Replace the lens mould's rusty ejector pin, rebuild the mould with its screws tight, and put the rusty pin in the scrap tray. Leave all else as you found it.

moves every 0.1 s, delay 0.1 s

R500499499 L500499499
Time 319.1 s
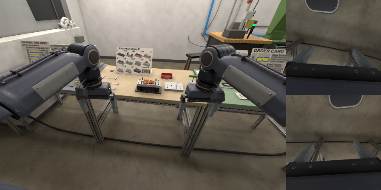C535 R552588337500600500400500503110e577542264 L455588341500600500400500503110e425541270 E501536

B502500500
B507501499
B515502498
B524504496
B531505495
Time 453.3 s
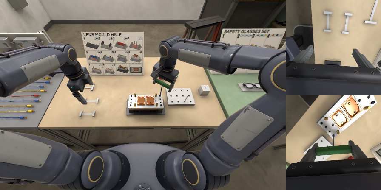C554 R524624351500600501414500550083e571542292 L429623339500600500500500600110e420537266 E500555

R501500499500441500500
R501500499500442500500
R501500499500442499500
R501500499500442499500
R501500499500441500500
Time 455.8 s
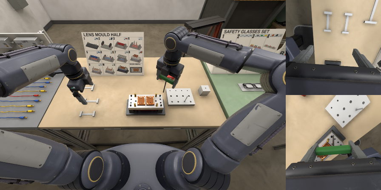C554 R533616353500600500563500423083e587550295 L429623339500600500500500600110e420537266 E500555

R563499516500557500500
R563499516500557499500
R564499516500558499500
R563499515500557499500
R562500515500556500500
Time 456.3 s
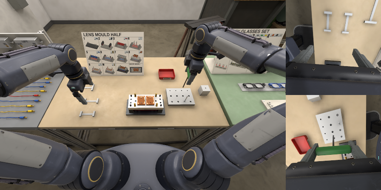C554 R565616362500600500467500406083e590548288 L429623339500600500500500600110e420537266 E500555

R563500516501558500500e508507505
R561501515500556499500e509510509
R559503514500553499500e508512513
R548514512500544499500
R535525508500533499500
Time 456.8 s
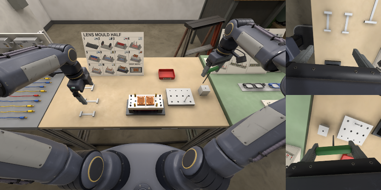C554 R596617370500600500403500476083e593553293 L429623339500600500500500600110e419537266 E500555

R519532504501518499500
R508531501501507500500
R501520499
hold
hold
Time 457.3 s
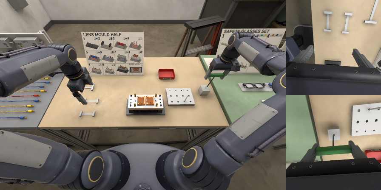C554 R603630372500600500400500499083e596557295 L429623339500600500500500600110e419537266 E500555

hold
R499499499500500500500
hold
R499502500
R498505500
R498506499
R499506499
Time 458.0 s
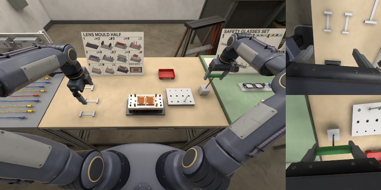C554 R603632372500600500400500499083e596557296 L429623339500600500500500600110e419537266 E500555

R500512499
R500518499
R499522499
R499522499
R499518499
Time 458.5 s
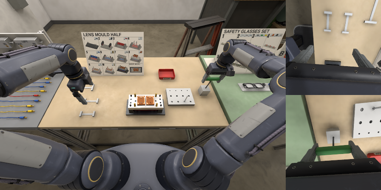C554 R603639372500600500400500499083e597559297 L429623339500600500500500600110e419537266 E500555

R500511499
R500505499
hold
hold
R499500499500500500527
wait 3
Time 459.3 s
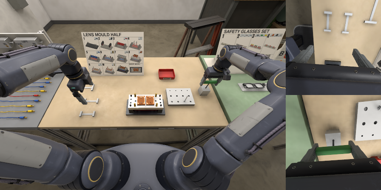C554 R603645372500600500400500499083e598560298 L429623339500600500500500600110e419537266 E500555

hold
hold
hold
hold
L511501499500500500496
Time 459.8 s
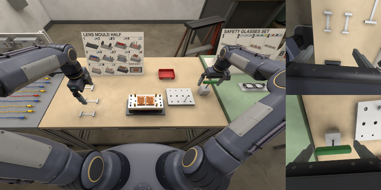C554 R603645372500600500400500499110e598560298 L429623339500600500500500600110e419537266 E500555

R500499499 L530504500
R500492499 L546506501
R500480499 L552506502
R500471499 L551506501
R500467499 L551506501
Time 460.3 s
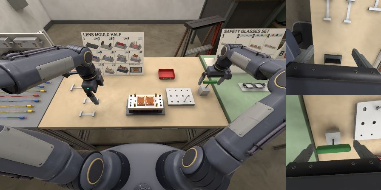C554 R603640372500600500400500499110e596558297 L448625340500600500500500600106e422537273 E500555

R500474499 L551506501
R499487499 L551506502
L552506501
L552506501
R500499499 L550506501
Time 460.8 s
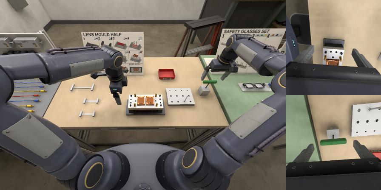C554 R603632372500600500400500499110e595557296 L475629341500600500500500600106e431539287 E500555

L551506501
L548508501
L544513501
L532519500
L518526500
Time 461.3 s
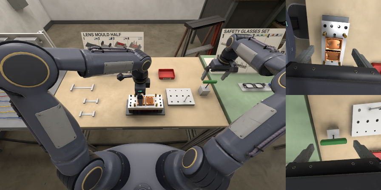C554 R603632372500600500400500499110e595557296 L500634342500600500500500600106e445542299 E500555

L507524499
L501513499
hold
hold
hold
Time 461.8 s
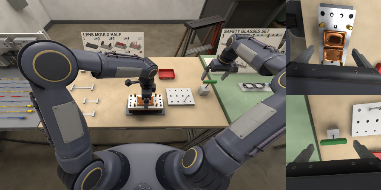C554 R603632372500600500400500499110e595557295 L503642342500600500500500600106e448544302 E500555

hold
hold
R498499499 L498499499
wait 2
R499498499 L499499498
hold
L499501499
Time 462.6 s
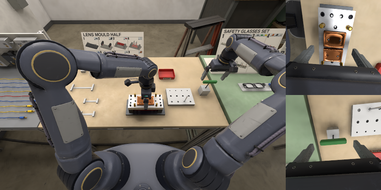C554 R602632372500600500400500499110e595557295 L503642342500600500500500600106e448544302 E500555

L499512500
L498523500
L497524500
L498516499
L499508499
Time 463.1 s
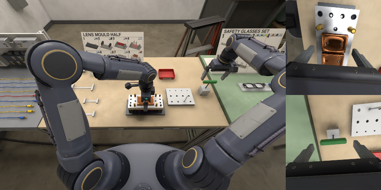C554 R602632372500600500400500499110e595557295 L502650342500600500500500600106e450546305 E500555

hold
hold
L499499499500500500464
hold
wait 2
L499500499
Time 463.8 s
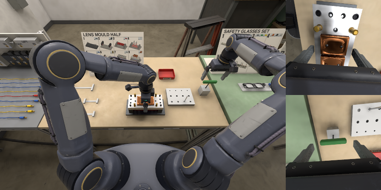C554 R602632372500600500400500499110e595557295 L502651342500600500500500600092e450547306 E500555

hold
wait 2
L499495499
L499491499
L499487499
L500483499
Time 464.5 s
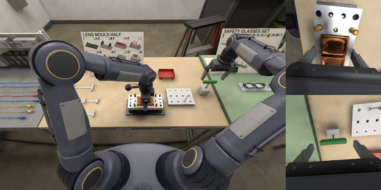C554 R602632372500600500400500499110e595556295 L502650342500600499500501600090e450546305 E500555

L500484500
hold
L500488500
hold
hold
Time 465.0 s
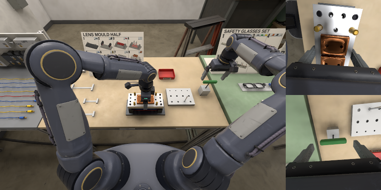C554 R602632372500600500400500499110e595556295 L502647342500600500500500600090e449545303 E500555

L499494498
hold
L499492499
L499482499
L499471499
L500465499
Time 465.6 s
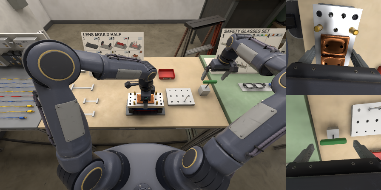C554 R602632372500600500400500499110e595556295 L502645342500600499500501600090e448545303 E500555

L499465499
L499466499
L499467499
L500477499
hold
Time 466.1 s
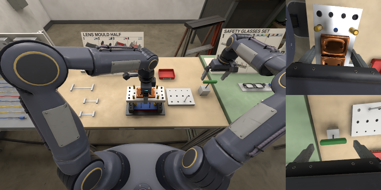C554 R602632372500600500400500499110e595556295 L502630342500600500500500600090e445542297 E500555

L499495499
hold
hold
hold
L478494506
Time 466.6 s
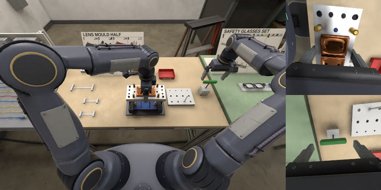C554 R602632372500600500400500499110e595556295 L502629342500600500500500600090e445541297 E500555

L457494514
L443494519
L445493517
L448493516
L447493517
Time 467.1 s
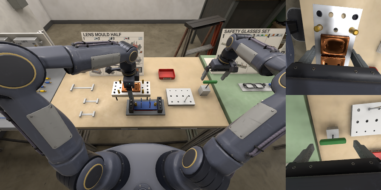C554 R603632372500600500400500499110e595556295 L478628351500600500500500600090e433541293 E500555

L448494517
L447494517
L447494517
L448493517501499500500
L448493517
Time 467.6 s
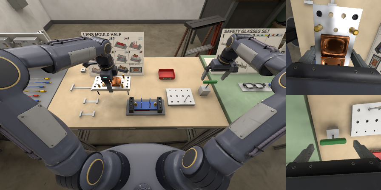C554 R603632372500600500400500499110e595556295 L451628360500600500500500600090e425542291 E500555

L448493517
L447494518
L448494517
L448494517
L448493517
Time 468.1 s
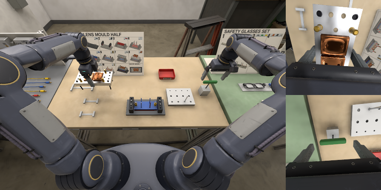C554 R603632372500600500400500499110e595556295 L423628370500600500500500600090e418546294 E500555

L449493517
L447493518
L449496517
L452502516
L462515513
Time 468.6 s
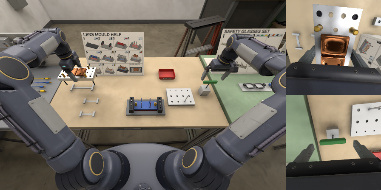C555 R603632372500600500400500499110e596556295 L397630379500600500500500600090e412556303 E500555

L476528508
L489538503
L498539500
L502534499
L502530499
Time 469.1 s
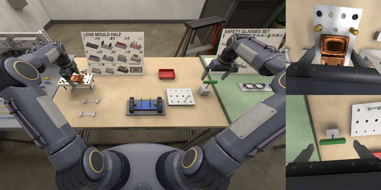C555 R603632372500600500400500499110e596556295 L390649381500600500499500600090e408563308 E500555

L501524499
L502519499
L502513499
L501507499
L501500499
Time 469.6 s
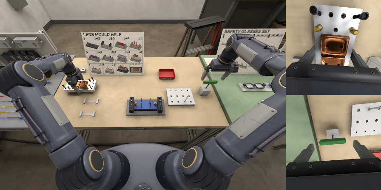C555 R603632371500600500400500499110e596556295 L390663382500600500499500600090e406569313 E500555

hold
hold
hold
hold
hold
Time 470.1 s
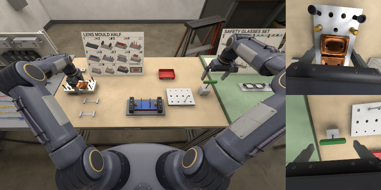C554 R603632372500600500400500499110e596556295 L390663382500600500499500600090e406569313 E500555

hold
L501500499500500500514
hold
hold
hold
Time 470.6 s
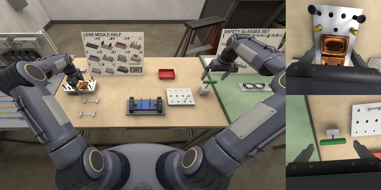C554 R603632372500600500400500499110e595556295 L390663382500600500499500600094e406570314 E500555

hold
hold
L499497498
L499481498
L500464499
L501453499
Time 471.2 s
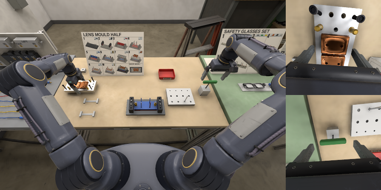C554 R603632372500600500400500499110e595556295 L390659382500600500499500600104e407567311 E500555

L504454498
L517462493
L532475487500500500494
L545487483
L550494482
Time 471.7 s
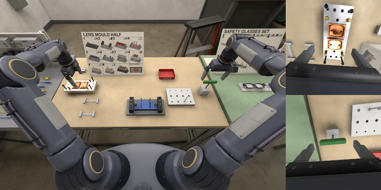C554 R603632372500600500400500499110e595556295 L399641379500600500499500600104e412556304 E500555

L552498481500500500504
L551498481500500500490
L553497480500500499494
L552497480
L552498480
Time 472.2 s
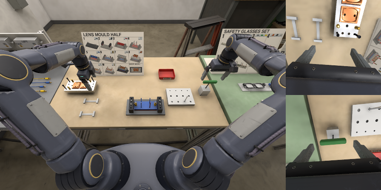C554 R603632372500600500400500499110e595557295 L423640370500600500499500600094e418549298 E500555

L551498481500500500494
L552498481
L551498481
L553498480e519494500
L553498480499500500495
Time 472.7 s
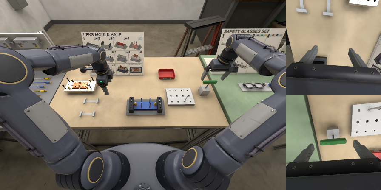C554 R603632372500600500400500499110e595557295 L450639361500600501499499600086e425544295 E500555

L553498481
L552498481
L551498481500501499500
L551498480500501499495
L552497480
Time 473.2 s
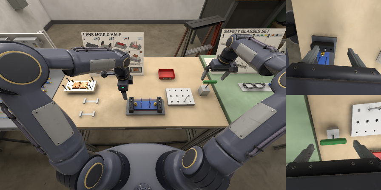C554 R603632372500600500400500499110e595557296 L480638350500600500500500600076e437542297 E500555

L549499482
L542509484
L532521488
L517531493
L506534497
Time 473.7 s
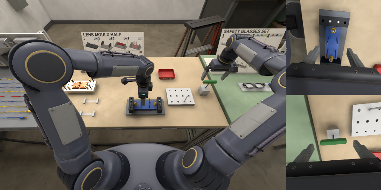C554 R602632372500600500400500499110e595557296 L502643343500600500500500600076e449545302 E500555

L499522498
L498508499
hold
hold
L499510500
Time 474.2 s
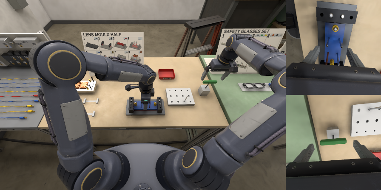C554 R602632372500600500400500499110e595557295 L502651342500600500500500600076e451546305 E500555

L499521500
L499522500
L499515500
L499507499
hold
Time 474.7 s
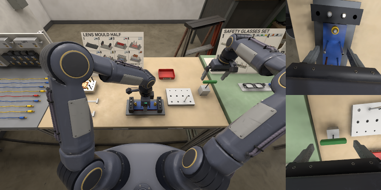C554 R602632372500600500400500499110e595556295 L502660343500600500500500600076e454549309 E500555

hold
L499499499500500500464
hold
hold
hold
hold
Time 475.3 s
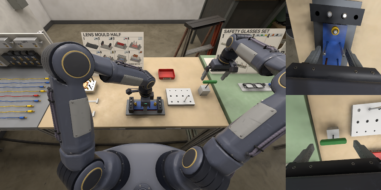C554 R602632372500600500400500499110e595556295 L502660343500600500500500600061e454549309 E500555

hold
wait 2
L499495500
L499490500
L500483500501500500500
L500476500
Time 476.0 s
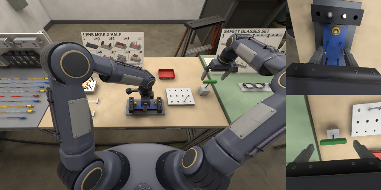C554 R602632372500600500400500499110e595557295 L502658342500600499500501600055e453548307 E500555

L499471500
L499469500
L499469500
L499470499
L499480498
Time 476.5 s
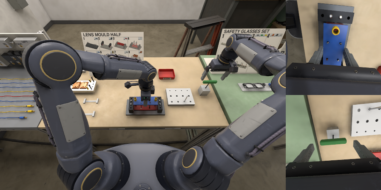C554 R602632372500600500400500499110e595557295 L502643343500600500500500600055e448544301 E500555

L499491498
hold
hold
hold
hold
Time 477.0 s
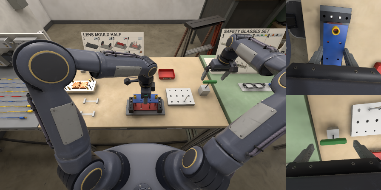C554 R602632372500600500400500499110e595557295 L502640342500600500500500600055e448543300 E500555

hold
R486486494501494503493e501497493 L483498498
R471475488501486507482e500492486 L467497496
R457478482502479510500 L457497493
R451494481502476512471 L459497493
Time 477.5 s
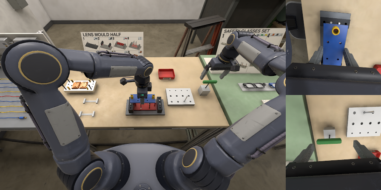C554 R597627370495600500401495490110e595555292 L496640342500600500500500600055e443542297 E500555

R449503480503474513500 L459498494
R448504479505474514473 L459498495
R448503479506474514500 L459497494
R448503479507474514489 L459497494
R448503479509475514500 L459497494
